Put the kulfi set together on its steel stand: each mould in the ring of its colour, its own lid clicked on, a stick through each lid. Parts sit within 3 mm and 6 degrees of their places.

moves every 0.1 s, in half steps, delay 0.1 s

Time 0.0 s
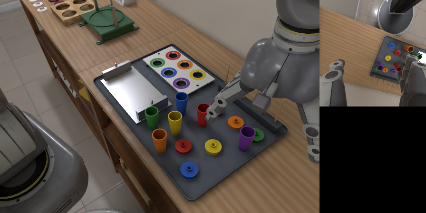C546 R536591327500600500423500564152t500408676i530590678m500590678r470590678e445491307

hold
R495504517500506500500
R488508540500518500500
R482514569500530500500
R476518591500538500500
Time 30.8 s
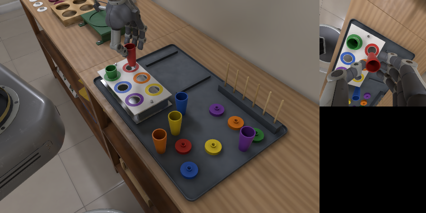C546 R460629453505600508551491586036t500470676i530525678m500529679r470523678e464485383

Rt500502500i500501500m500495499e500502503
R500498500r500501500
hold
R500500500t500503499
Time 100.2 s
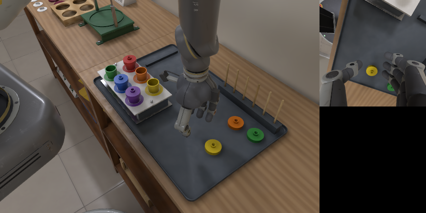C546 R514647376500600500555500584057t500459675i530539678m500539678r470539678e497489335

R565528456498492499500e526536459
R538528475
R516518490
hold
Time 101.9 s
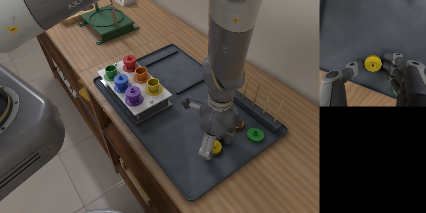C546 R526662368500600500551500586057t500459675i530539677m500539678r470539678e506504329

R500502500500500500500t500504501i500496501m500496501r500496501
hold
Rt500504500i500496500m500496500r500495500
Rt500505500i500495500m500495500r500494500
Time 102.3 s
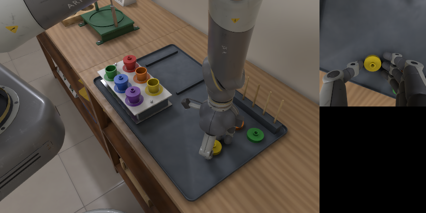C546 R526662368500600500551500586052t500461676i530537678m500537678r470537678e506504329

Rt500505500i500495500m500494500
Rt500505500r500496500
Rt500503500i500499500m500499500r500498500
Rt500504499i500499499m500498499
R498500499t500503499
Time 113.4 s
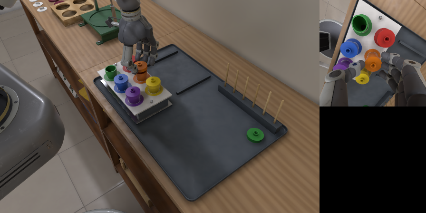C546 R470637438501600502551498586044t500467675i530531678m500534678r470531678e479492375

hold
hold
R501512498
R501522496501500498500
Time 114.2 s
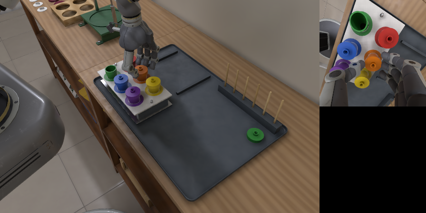C546 R470642438502600502551497586044t500467675i530531678m500534678r470531678e480494377

hold
R500502500t500501500m500498499
Rt500499500m500499500
Rt500498500i500502500m500502500r500502500
Rt500497500i500503500m500503500r500503500
Rt500496500i500504500m500504500r500504500
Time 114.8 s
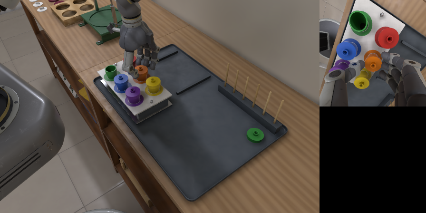C546 R470642438502600502551497586046t500466675i530531678m500535678r470531678e479494377

Rt500497500
Ri500503500m500501500r500503500
Rt500498500
Ri500502500m500499500
Rr500501500
hold
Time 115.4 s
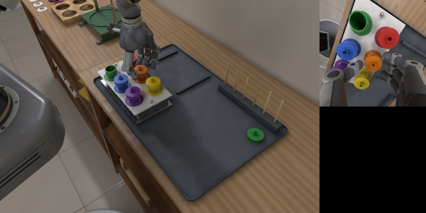C546 R470642438502600502551497586053t500461675i530537678m500537678r470536678e479494377

hold
R500486500t500497500i500503500m500502500r500503500
R505470497
R527456481500496500500
R556454464500486500500
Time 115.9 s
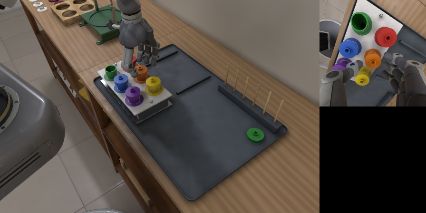C546 R471638437502600502550497587056t500459675i530539678m500539678r470539678e479492376

R576474450499466502500t500499501e542488431
R588498442497448500500e554508430
R592514440497440500500e555518434
R591518442498438499500e550522437
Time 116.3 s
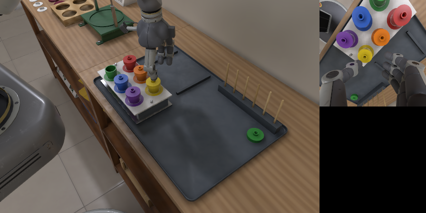C546 R488634426501600502522498597058t500458676i530539678m500539678r470539678e487489362

R591520442500438500500
R590520440497438500500
R590520440498438499500
R588520442498438499500
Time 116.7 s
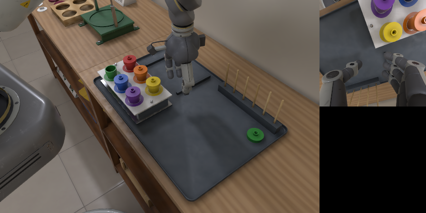C546 R508638412500600501475499597058t500458676i530539678m500539678r470539678e497495347

R590520440498440499500
R590520440498440499500e532538440
R590520443498438499500
R590520443498438499500
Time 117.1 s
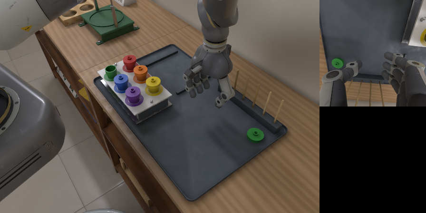C546 R525642401500600501438499579058t500458676i530539678m500539678r470539678e505502334

R588520442498438499500
R588522442498438499500
R588522442498442499500
R584524444498450499500e516548464
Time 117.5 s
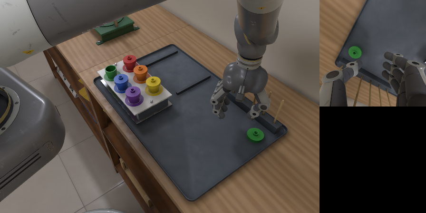C546 R548647386500600500407500536058t500458676i530539678m500539678r470539678e509511324

R565528459498470499500
R541530475
R518518489
hold
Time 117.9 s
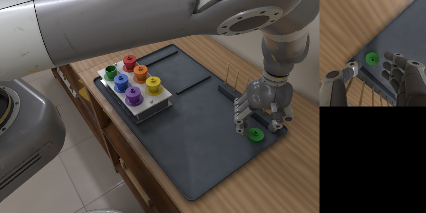C546 R560653377499600499402499518058t500458676i530539678m500539678r470539678e512521319

R500498500501500498500
hold
hold
hold
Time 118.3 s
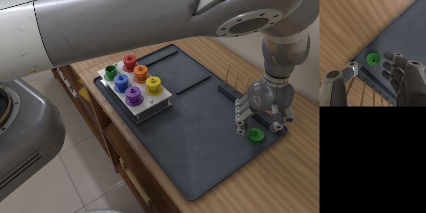C546 R560653377500600500402500518058t500458676i530539678m500539678r470539678e512521318

hold
R499522502
R499544502
R499544502
R500528500
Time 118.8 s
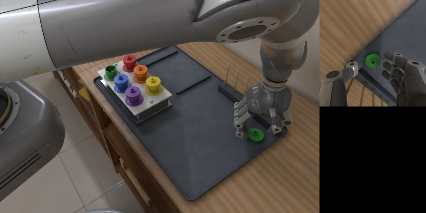C546 R560658378500600500402500518058t500458676i530539678m500539678r470539678e513525319

R498514499
R500504500
hold
hold
Rt500505500i500496500m500495500r500495500
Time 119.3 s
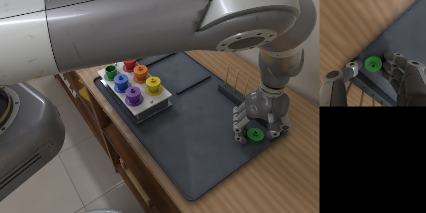C546 R560662378500600500402500518058t500458676i530539678m500539678r470539678e514527320

hold
Rt500505500i500495500
Rt500506499i500496500m500495500r500495500
Rt500506499i500496500m500495500r500495500
Rt500501500i500500501m500499500r500501500
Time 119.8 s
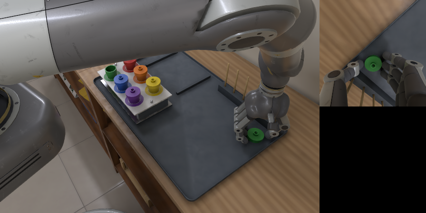C546 R560662378500600500402500518050t500462676i530535678m500535678r470534678e514527320

Rt500503500i500499500m500498500r500499500
Rt500503500i500499500
R500498500t500504499m500497500r500498500
R500490500i500498500r500498500
R495468503t500503499m500496499
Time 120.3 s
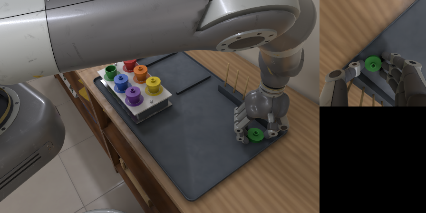C546 R560662378500600500402500518046t500466676i530533678m500535678r470532678e514527320

R482438511i500498500e489450491
R462426522m500495499r500499500e485438492
R438432534t500503500e483436504
R421450542e481442515
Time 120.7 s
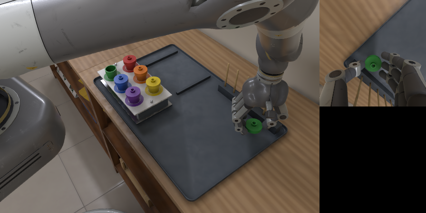C546 R557652379501600500402501518044t500466675i530531678m500534678r470531678e511517319

R412466548e482452527
R408478550e485464529
R407482551
R405486550500500503500
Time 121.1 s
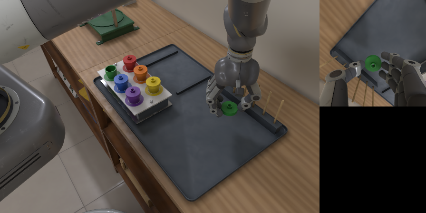C546 R537642391501600500402501518044t500467676i530531678m500534678r470530678e507506324

R405486550
R407486551
R407488551e486484543
R407486551e486488543
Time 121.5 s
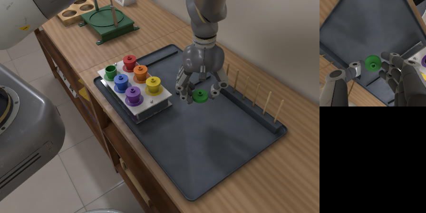C546 R516639402500600500402500518044t500467676i530531678m500534678r470530678e503499333

R405486550500500503500e483488544
R405486550e481490549
R407486551e478490552
R407486551e477492554
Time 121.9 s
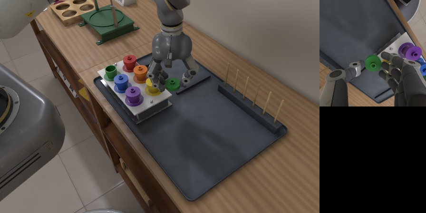C546 R498636412499600500402499518044t500467676i530531678m500534678r470530678e500496344

R405486550
R405486550500500503500
R405486550
R407488551e470502556
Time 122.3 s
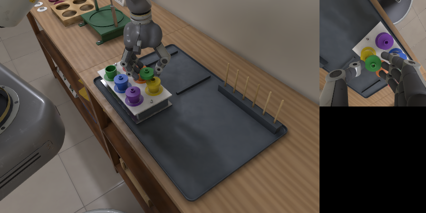C546 R474632425499600500402499518044t500467676i530531678m500534678r470530678e494494357

R407488551e470506556
R408496550e467512559
R408508550e465518565
R425522540e470526559
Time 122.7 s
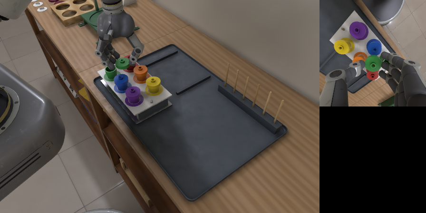C546 R454630437499600500402499518044t500467676i530531678m500534678r470530678e486496370

R455536524e483530544
R482534508
R499516502
R501504498
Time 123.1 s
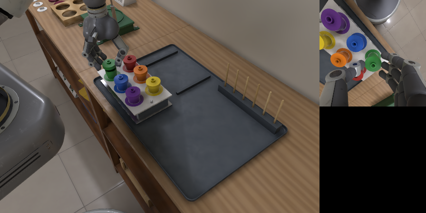C546 R442637443498600500402499518044t500467676i530531678m500534678r470530678e482501380

hold
hold
hold
hold
hold
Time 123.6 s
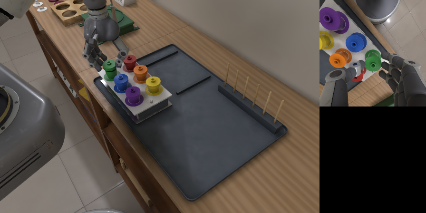C546 R442637443498600500402498518044t500467676i530531678m500534678r470530678e482502380

R500510503498500499500
R500520503
R500522503500500497500
R500518500
